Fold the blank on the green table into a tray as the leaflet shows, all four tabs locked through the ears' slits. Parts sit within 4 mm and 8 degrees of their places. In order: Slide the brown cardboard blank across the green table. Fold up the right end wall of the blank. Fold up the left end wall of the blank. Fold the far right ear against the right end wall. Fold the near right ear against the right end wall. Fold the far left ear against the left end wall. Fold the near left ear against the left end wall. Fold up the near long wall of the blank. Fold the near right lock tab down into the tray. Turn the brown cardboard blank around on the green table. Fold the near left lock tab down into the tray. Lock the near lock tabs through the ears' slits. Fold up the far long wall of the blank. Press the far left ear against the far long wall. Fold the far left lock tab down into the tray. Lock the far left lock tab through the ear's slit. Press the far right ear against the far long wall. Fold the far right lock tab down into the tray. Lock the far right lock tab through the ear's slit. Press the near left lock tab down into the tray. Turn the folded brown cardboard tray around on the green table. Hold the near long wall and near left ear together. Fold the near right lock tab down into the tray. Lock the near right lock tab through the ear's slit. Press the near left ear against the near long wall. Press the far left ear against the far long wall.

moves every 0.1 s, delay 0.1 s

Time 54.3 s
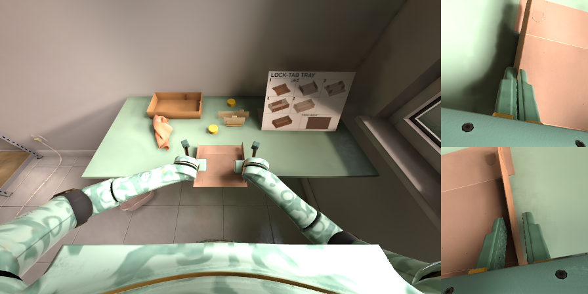C554 R526651335500582557600500500032e575611251 L471651336501582557600499499000e406596273 E500554

R504463508495499503504
R509478518489498506500
R513494525485498508500 L501500500
R514500527485498509500
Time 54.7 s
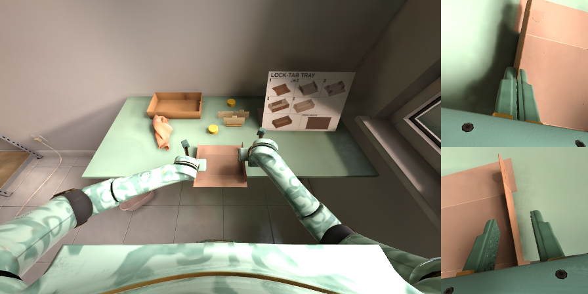C554 R529639341494587548600506501037e573610255 L471651336501582557600499499000e406595274 E500554

R515501527484498510505
R515501527484498510500e496484535
R514501527484498510500
R513502526485497509500
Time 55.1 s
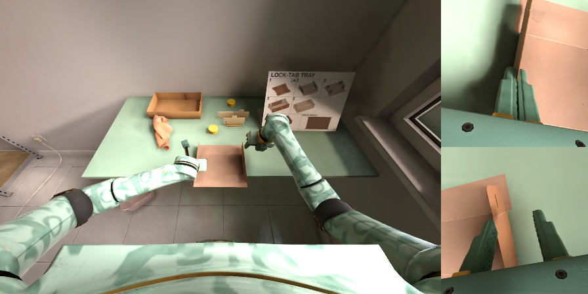C554 R535640352480594526598520501042e573604270 L471651336501582557600499499000e406595273 E500554

R510511523487498508503
R504529518491499507500
R499539512496500505500
R497539507499500503500
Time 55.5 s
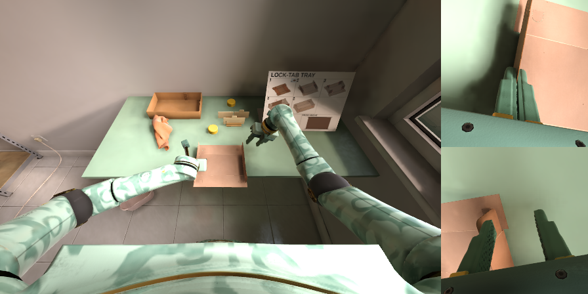C554 R538648361468594509595532499045e569594284 L471651336501582557600499499000e406596273 E500554

R492528503
R487514501
R481511500
R476510498
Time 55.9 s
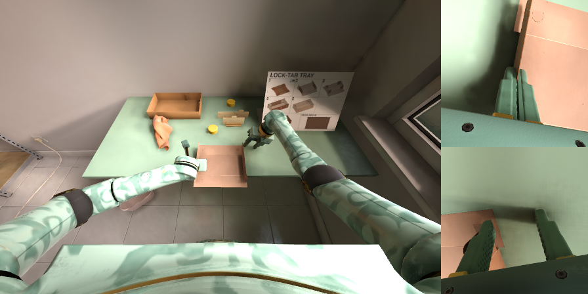C554 R536655364469595508595532499047e565591289 L471651337501582558600499499000e406596275 E500554

R471510495501500503500
R473509491501500502500
R475507487501500500500
R482502483500500495500
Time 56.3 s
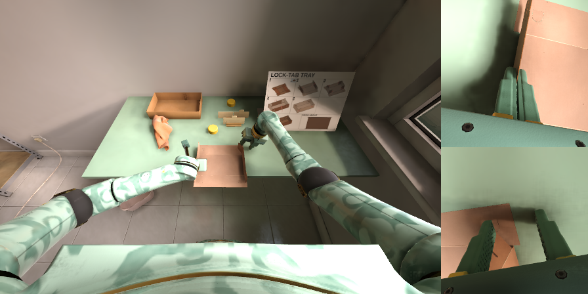C554 R529655361472596509596528499046e562592287 L471651336501582557600499499000e406596274 E500554

R488497480499500491500
R495490482500500488500
R499485486500500486497
R501484492500500485500
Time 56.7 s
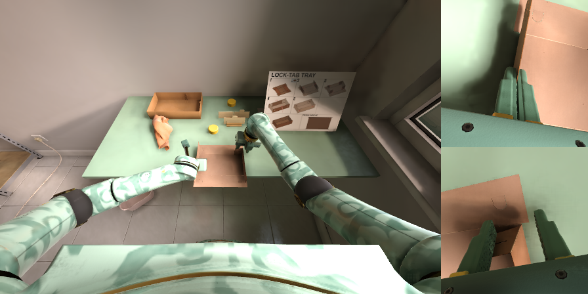C554 R525653354487599509599513499045e560597282 L471651336501582557600499499000e406596273 E500554

R500487496497500488497
R499492500492500494497
R498496501492500499500
R499498501496500500497
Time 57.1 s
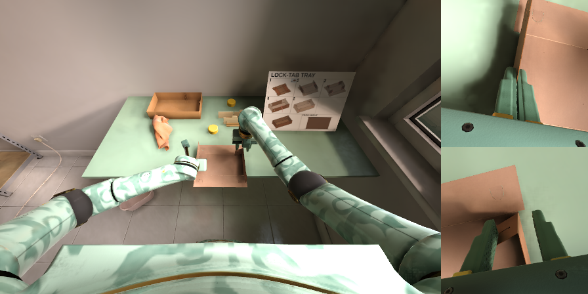C554 R525648353500600502600500499039e556594285 L471651336501582557600499499000e406596273 E500554

R499499500499500500497
R500500499500500500497
R500500499500500500497
R500500500500500500497
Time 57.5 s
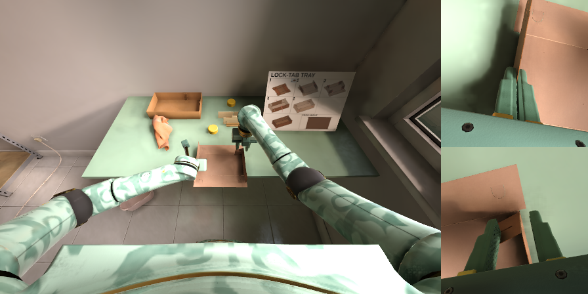C554 R525648353500600500600500499033e555593287 L471651336501582557600499499000e406596273 E500554

R500499500500500500497
R500500500500500500497
R500500499500500500497
R500500499500500500497
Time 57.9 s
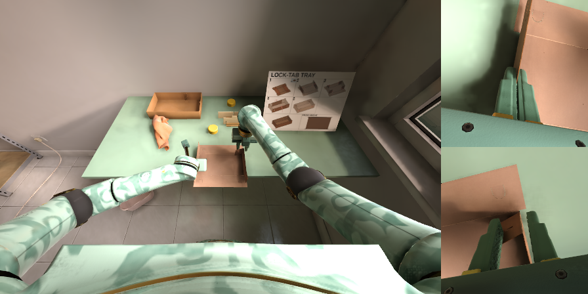C554 R525648353500600500600500499027e554592287 L471651336501582557600499499000e406596273 E500554

R500500500500500500497
R501500500500500500497
R500499500500500500497
R500499499500500500497
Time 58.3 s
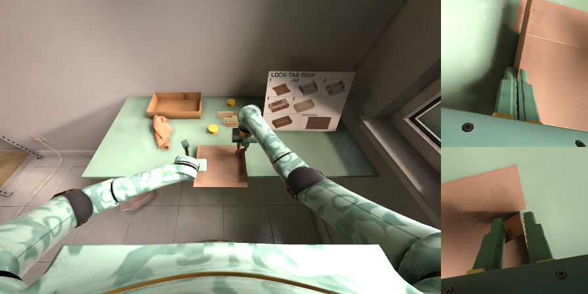C554 R525648353500600500600500499021e554592287 L471651336501582557600499499000e406596273 E500554

R500499500500500500497
R500500500500500500497
R500500500500500500497
R500500499500500500497
